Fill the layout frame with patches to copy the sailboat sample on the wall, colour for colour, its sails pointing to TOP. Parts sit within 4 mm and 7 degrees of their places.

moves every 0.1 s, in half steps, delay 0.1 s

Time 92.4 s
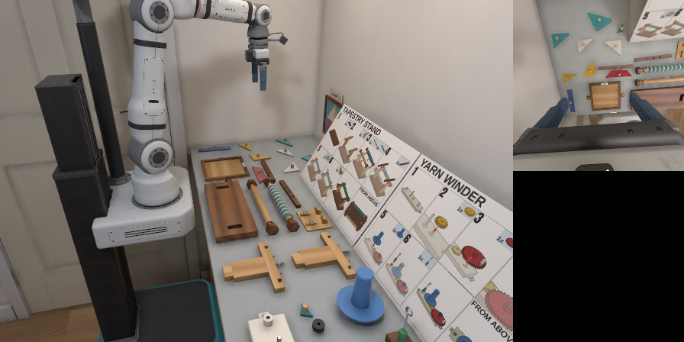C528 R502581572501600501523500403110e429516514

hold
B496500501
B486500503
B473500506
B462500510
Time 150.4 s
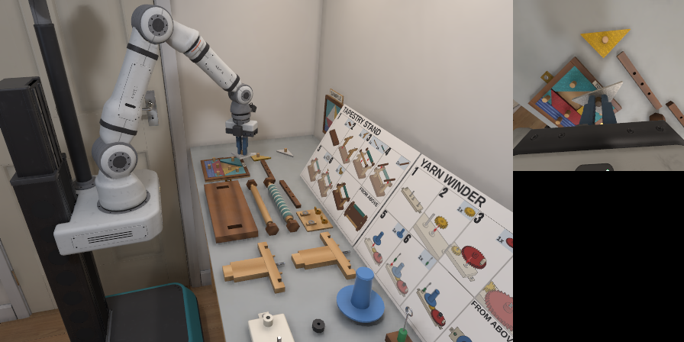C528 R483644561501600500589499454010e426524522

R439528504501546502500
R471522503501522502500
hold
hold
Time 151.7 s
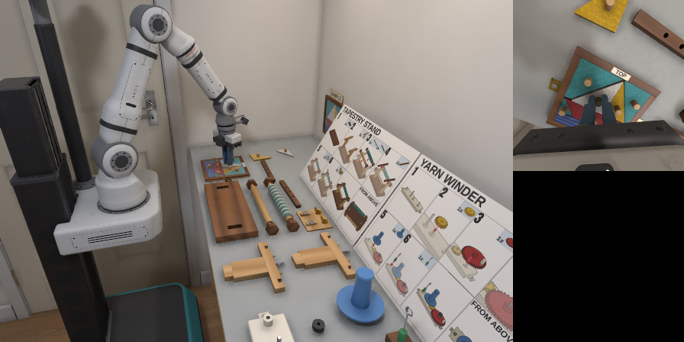C528 R472655562501600500572500431010e424525525

hold
hold
hold
hold
R500484500
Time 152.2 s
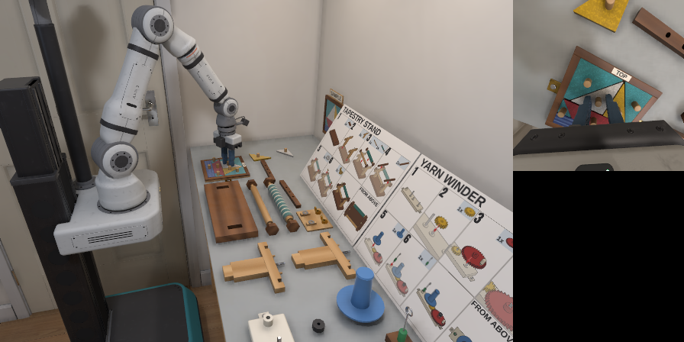C528 R472655562500600500572500431025e425525525

R500468500
R500450500
R500438500500500500535
R501418504
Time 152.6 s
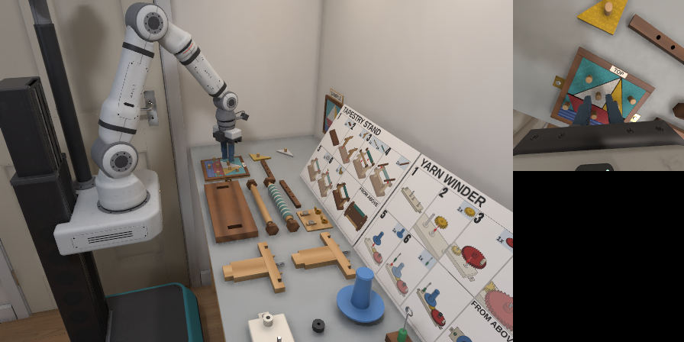C528 R472648562500600500572500431025e422523523

R504402505
R508400510
R511414511
R511438511
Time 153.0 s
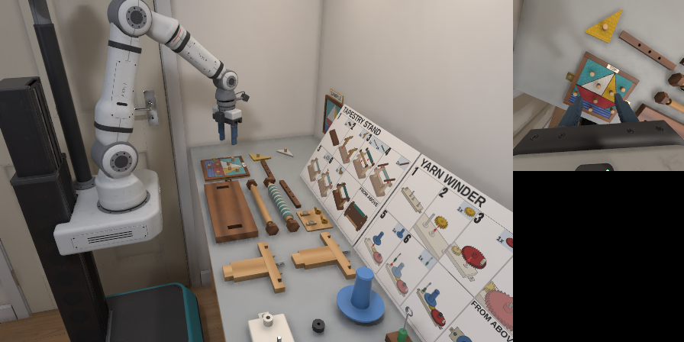C528 R473629563500600500572500431060e413519516

R507460508
R503482503
hold
hold
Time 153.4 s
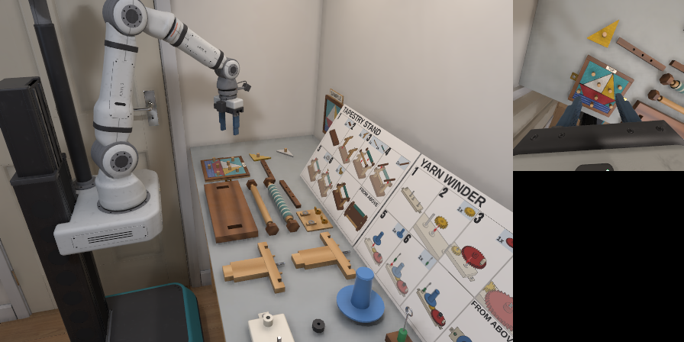C528 R474622564500600500572500431060e410518514

R500500500
hold
hold
hold
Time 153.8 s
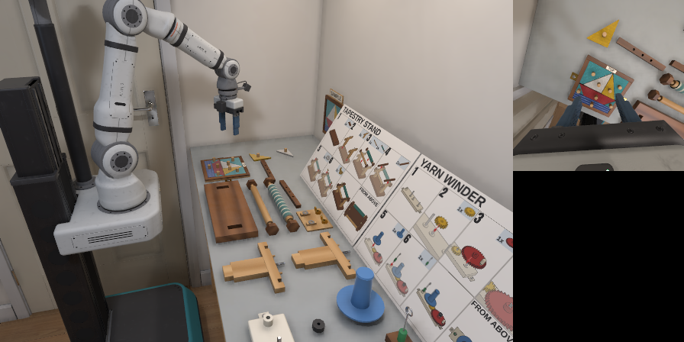C528 R474622564500600500572500431060e410518514

hold
hold
hold
hold
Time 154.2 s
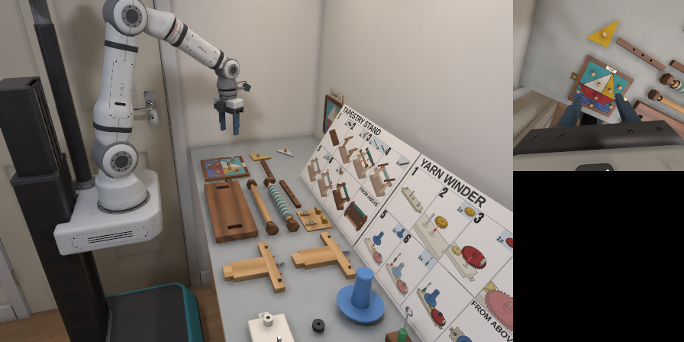C528 R474622564500600500572500431060e410518514

done
